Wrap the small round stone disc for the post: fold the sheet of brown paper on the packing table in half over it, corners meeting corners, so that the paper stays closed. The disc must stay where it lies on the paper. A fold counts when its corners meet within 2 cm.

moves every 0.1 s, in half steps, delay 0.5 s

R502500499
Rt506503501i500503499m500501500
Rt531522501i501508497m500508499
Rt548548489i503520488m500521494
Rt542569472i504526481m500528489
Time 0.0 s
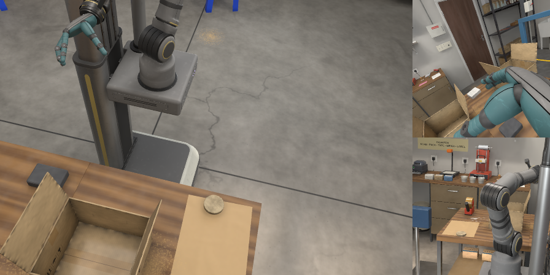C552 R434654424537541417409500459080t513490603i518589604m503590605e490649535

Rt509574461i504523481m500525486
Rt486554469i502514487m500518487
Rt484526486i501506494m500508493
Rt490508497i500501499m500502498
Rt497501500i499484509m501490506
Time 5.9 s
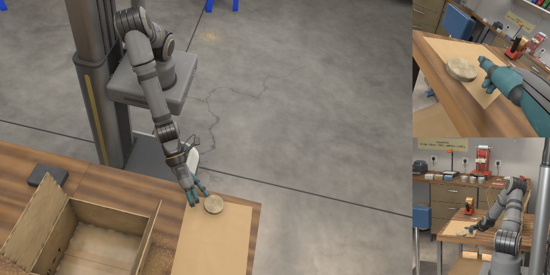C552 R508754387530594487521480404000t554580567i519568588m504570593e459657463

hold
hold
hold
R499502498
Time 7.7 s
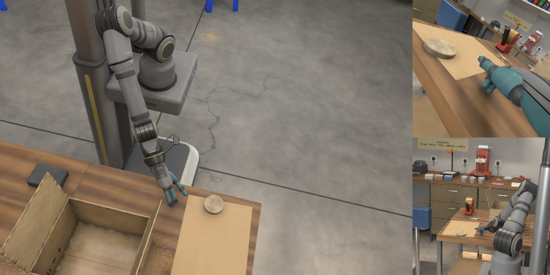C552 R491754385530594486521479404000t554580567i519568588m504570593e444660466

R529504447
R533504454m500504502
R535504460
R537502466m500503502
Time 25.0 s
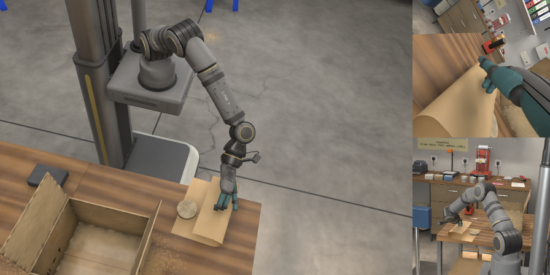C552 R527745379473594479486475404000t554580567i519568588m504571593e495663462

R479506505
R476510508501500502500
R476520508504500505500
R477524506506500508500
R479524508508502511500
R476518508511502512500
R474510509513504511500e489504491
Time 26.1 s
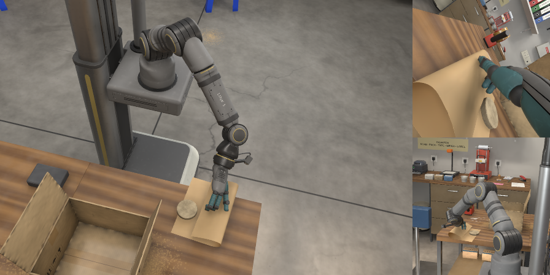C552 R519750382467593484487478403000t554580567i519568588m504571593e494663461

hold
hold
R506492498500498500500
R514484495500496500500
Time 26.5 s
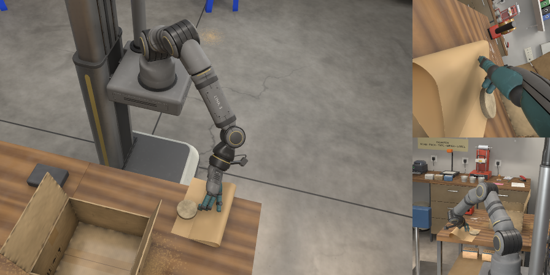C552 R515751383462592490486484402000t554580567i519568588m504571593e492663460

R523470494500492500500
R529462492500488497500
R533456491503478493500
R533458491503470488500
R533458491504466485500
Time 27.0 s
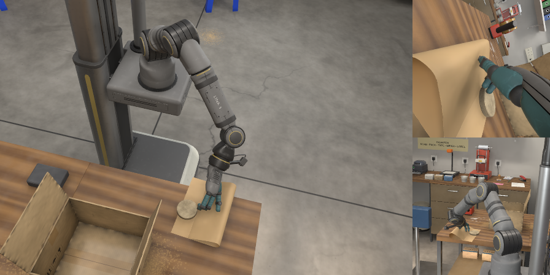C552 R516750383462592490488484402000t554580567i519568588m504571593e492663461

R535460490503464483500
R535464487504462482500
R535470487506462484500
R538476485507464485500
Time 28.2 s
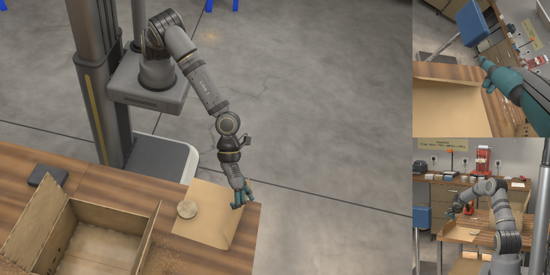C552 R537734376491599486542491410000t554580567i519568588m504571593e480659460

R565554470498468487500
R569564470493470487500
R565564470493472487500
R544546478494482492500
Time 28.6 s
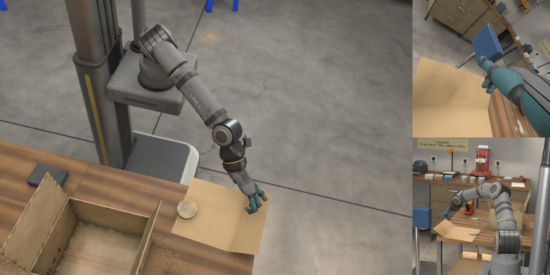C552 R545734373500600490559492420000t554580567i519568588m504571593e476670451

hold
hold
hold
hold
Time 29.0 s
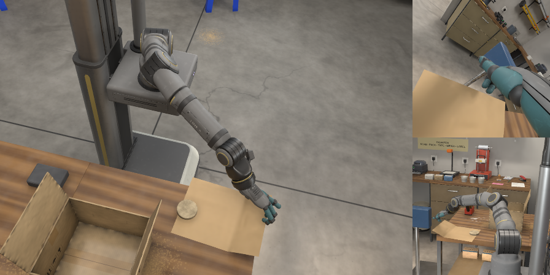C552 R559745366511599490575485435000t554580567i519568588m504571593e481688444

hold
hold
R501498502
hold
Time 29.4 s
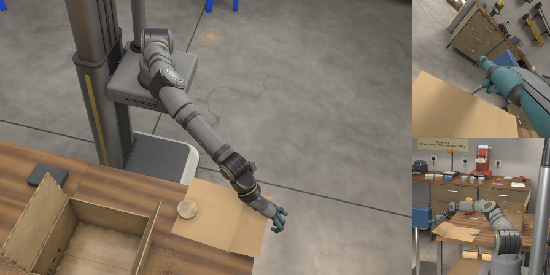C552 R561748365513599489576483438000t554580567i519568588m504571593e483693443

hold
hold
R500510500500498500500
R498524501
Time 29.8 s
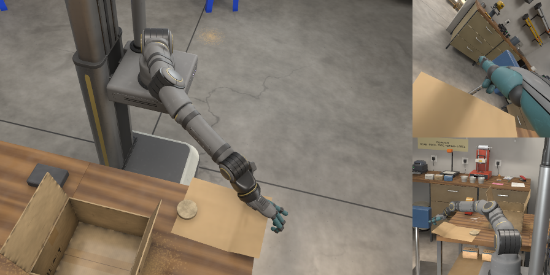C552 R561748365513599489576483438000t554580567i519568588m504571593e483693443

R495538504
R489542505
R480532507505500504500
R471514508510500510500e487500499
R470494509512500513500e490494500
R468480511511500515500
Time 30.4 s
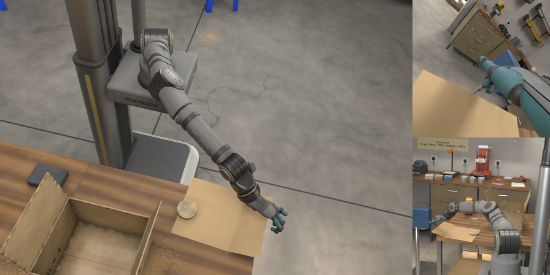C552 R561751365513599489577483439000t554580567i519568588m504571593e483694443

R468470511511500515500
R468464511512500516500
R467462512513500515500
R462462512513500515500
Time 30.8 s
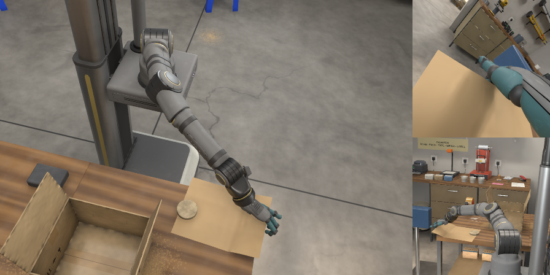C552 R557755367510599493578488438000t554580567i519568588m504571593e481695442

R458464513512500513500
R458466513509500513500
R458468513509500513500
R461470514509500513500
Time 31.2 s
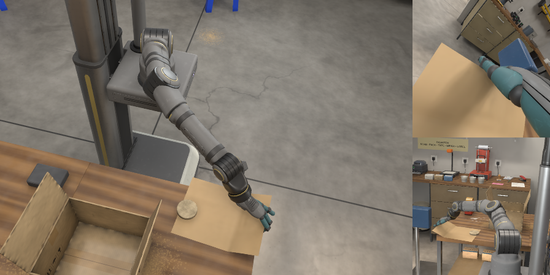C552 R550749369499600501578501438000t554580567i519568588m504571593e480690443

R473480510509500509500
R488490504
hold
hold
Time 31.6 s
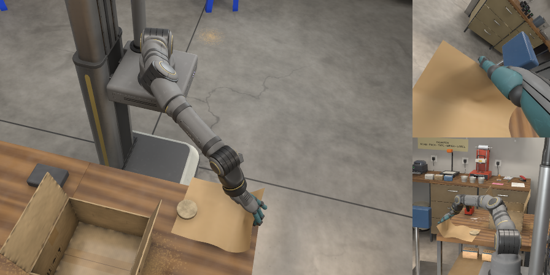C552 R543744371492599507578511438000t554580567i519568588m504571593e477685444

hold
R500500503497506500500
R496500505493514497500
R494500509488522497500
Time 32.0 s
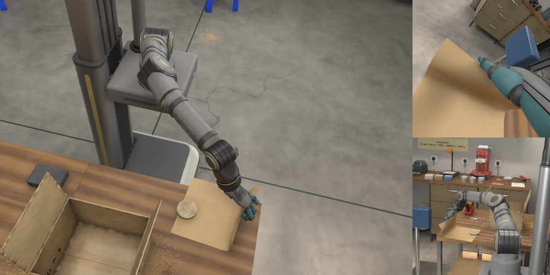C552 R538740372487599511577517439000t554580567i519568588m504571593e476684445

R493502510484530494500
R494504512484534494500e481446526
R492504513483534493500e491448526
R494506512483534493500
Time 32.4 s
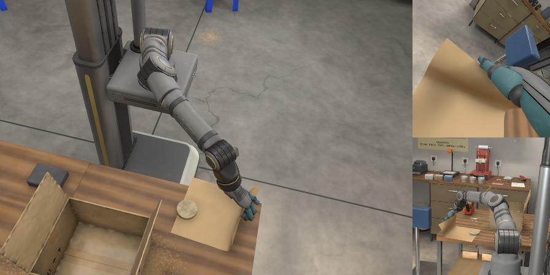C552 R538741373488599509574515434000t554580567i519568588m504571593e475682445

R494506512482534496500
R494504509482534498500
R494502509482534503500
R493500507484532509500
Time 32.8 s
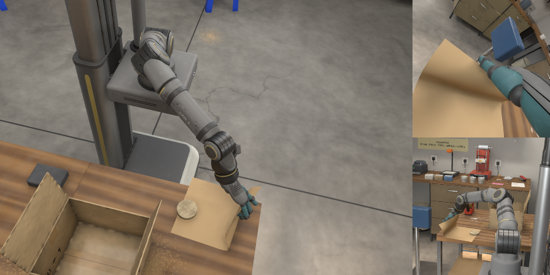C552 R536741375493600500559504419000t554580567i519568588m504571593e472672449

R493500507483532514500
R494502505483532517500
R494502505482532520500
R494502505482530520500
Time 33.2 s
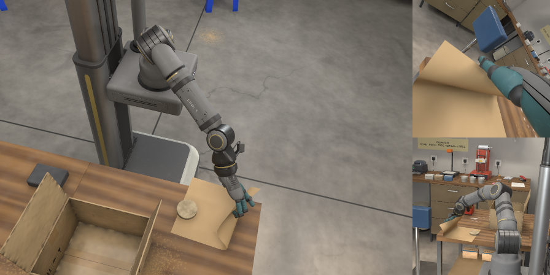C552 R535742376492599490540494409000t554580567i519568588m504571593e478663456

R494502505482530520500
R494502505485524523500
R492500503487520529500
R490498503490512534500
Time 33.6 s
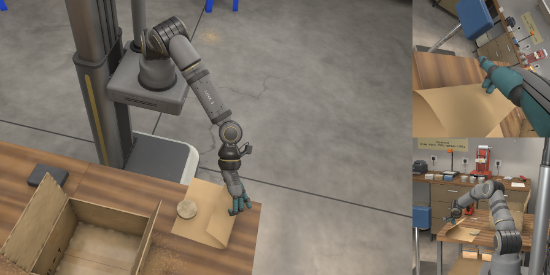C552 R533743377479596483522488403000t554580567i519568588m504571593e487661460

R491500504492508537500
R488498504494506539500
R490498503494506539500
R488498504494506539500
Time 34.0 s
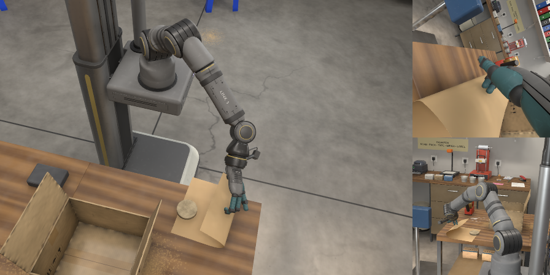C552 R531743377461590478510481402000t554580567i519568588m504571593e495664461

R488500504496504540500e525532494
R486498505499502540500e521530495
R484496504501502539500e521528495
R482496506501500539500e520524498
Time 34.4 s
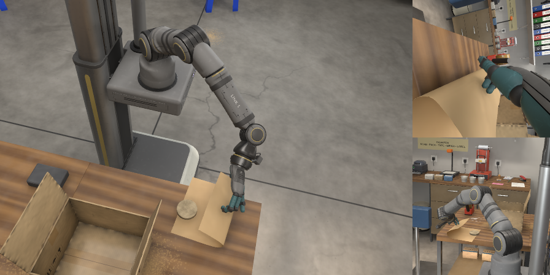C552 R528742378443579476511479403000t554580567i519568588m504571593e501669461

R482496506502500538500
R488498504501500526500
R494498502
hold
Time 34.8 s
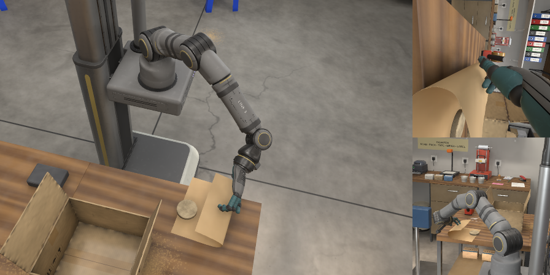C552 R525741378423559477515481403000t554580567i519568588m504571593e506674460

hold
hold
hold
hold
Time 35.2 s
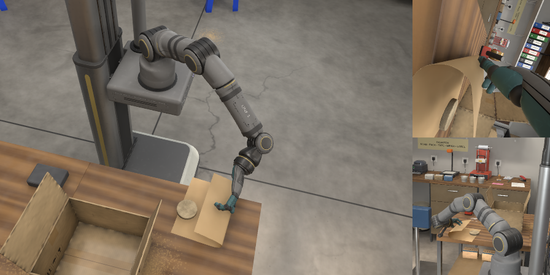C552 R522740379415547477517484403000t554580567i519568588m504571593e508677460

hold
R497496500
R494494502
R488490504
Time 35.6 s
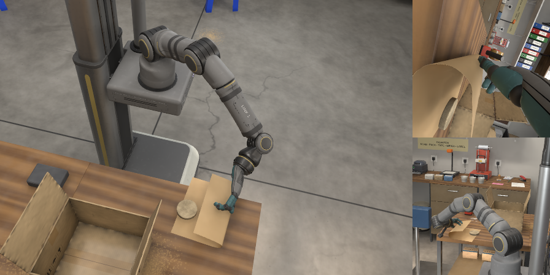C552 R522740379415547477517484403000t554580567i519568588m504571593e508677460

R484488504
R480490507
R480492507502500499500
R479496508
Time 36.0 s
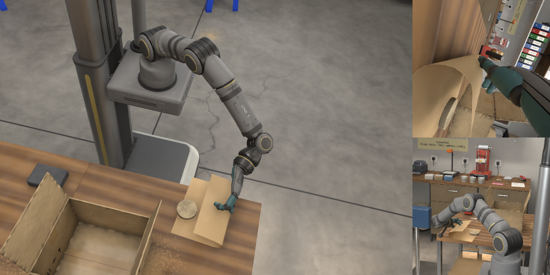C552 R522740379415548477517484403000t554580567i519568588m504571593e507676460

R480498507500500497500
R486500505
R494500502
hold
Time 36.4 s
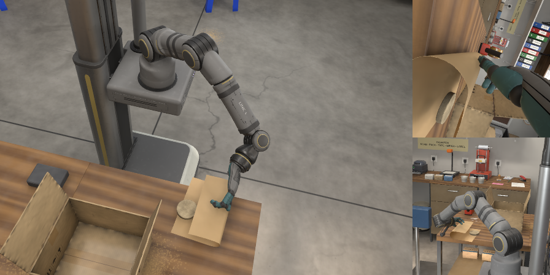C552 R518738380415548477517484403000t554580567i519568588m504571593e506673461

hold
hold
hold
R498504501500502497500
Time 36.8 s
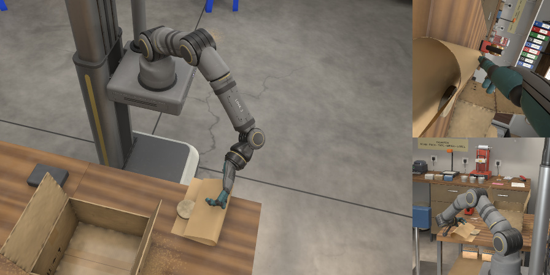C552 R516738381416549477517484403000t554580567i519568588m504571593e504670462

R497510502501504494500
R492518503501506492500
R489524505503506490500
R485524506502506489500
R481520508502504489500
R479514508502502489500
R477508506500502490500
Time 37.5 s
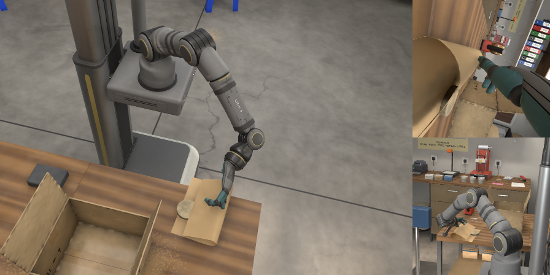C552 R515739381417551479515484402000t554580567i519568588m504571593e504671461

R484504504
hold
hold
hold
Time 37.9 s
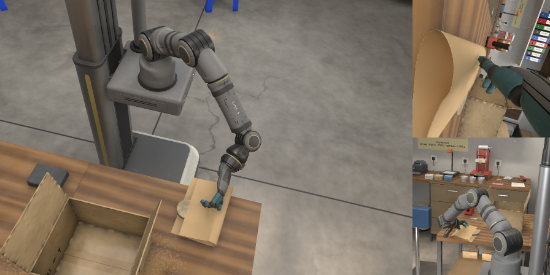C552 R512744383420557482511485402000t554580567i519568588m504571593e502670461

R492500503501498502500
R485502506
R482506506501498504500
R488512504500500507500
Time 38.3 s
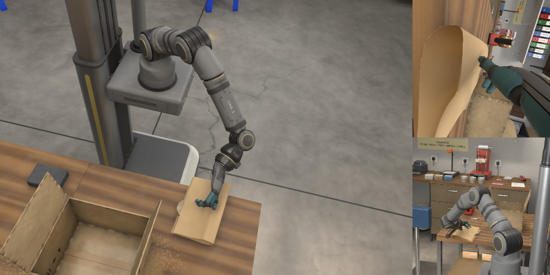C552 R510745383421559483510484402000t554580567i519568588m504571593e501668461

R497518502501500509500
R500516500501500509500
R500496500501500504500e496502495
R502474499499500498500
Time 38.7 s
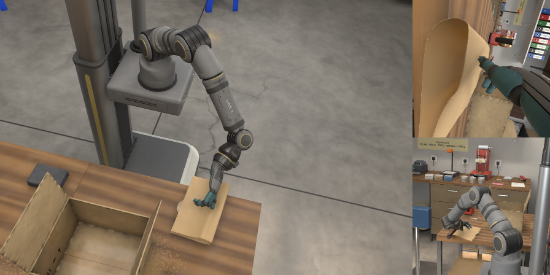C552 R508745384421559482511485402000t554580567i519568588m504571593e500667462

R506456498500500493500
R512454496499500491500
R521460492499500491500
R532472489497498492500
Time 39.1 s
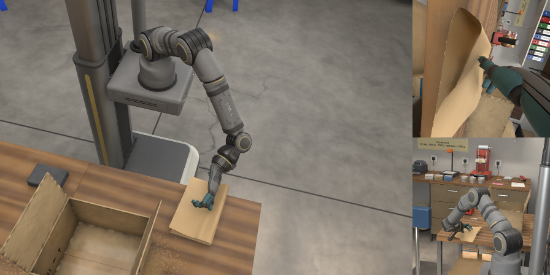C552 R507747384418555482512486402000t554580567i519568588m504571593e502669461

R544486486497496492500
R548498485495494494500
R535502487496496495500
hold
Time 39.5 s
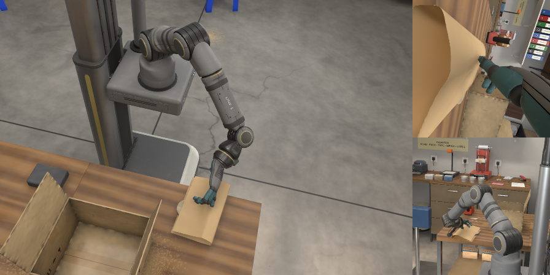C552 R510739383421559482511484402000t554580567i519568588m504571593e499665463

hold
hold
R498508501
R498516501
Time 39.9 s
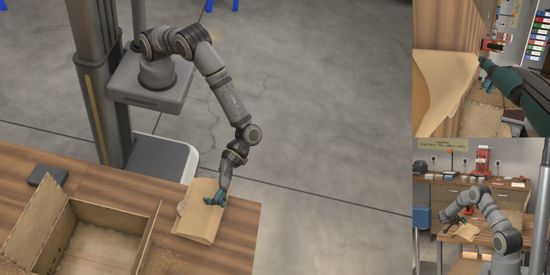C552 R517738381424561479513482403000t554580567i519568588m504571593e501667462

R495526504
R492532503499500498500
R491530504500502497500
R491522504499502496500
R489516505501502494500
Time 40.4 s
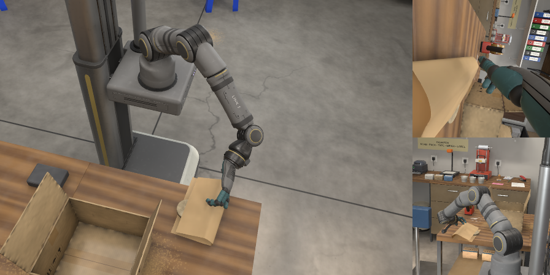C552 R517739381424562478513482403000t554580567i519568588m504571593e502668462

R488514504
hold
hold
hold
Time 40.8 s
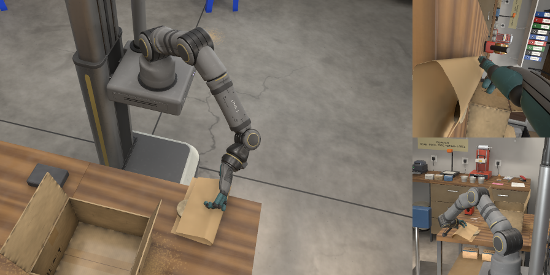C552 R515745381425563479512481402000t554580567i519568588m504571593e502670461

R501500502
hold
hold
R500500500
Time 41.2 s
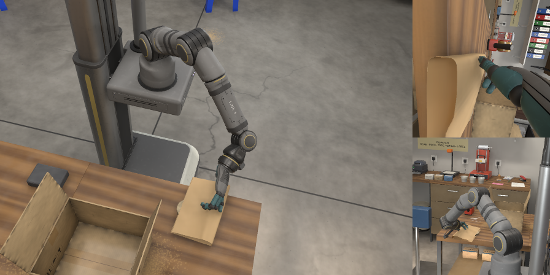C552 R514747382426564479511481402000t554580567i519568588m504571593e502669461

hold
R499500498
hold
hold
R500500500
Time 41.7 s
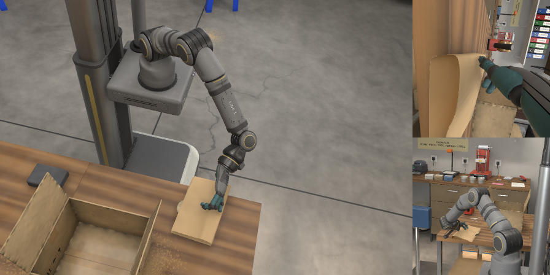C552 R514747382426564479511481402000t554580567i519568588m504571593e502669461

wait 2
R494500502501502504500
R489500505503502510500
R485502506503502515500
R485500506502500516500e499506496
R492490503501500509500
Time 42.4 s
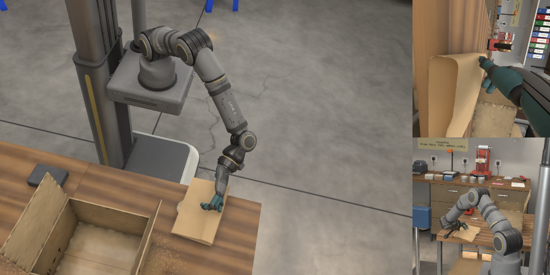C552 R514747382426564479511481402000t554580567i519568588m504571593e502669461

R500476500500500500500
R506458498499500491500
R508450497499500488500
R506462498499500491500
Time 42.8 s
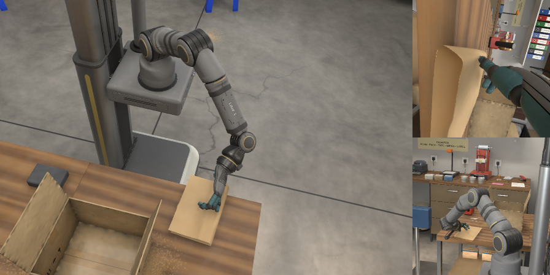C552 R511747383421558481512484402000t554580567i519568588m504571593e502670460

R503480500
hold
hold
hold
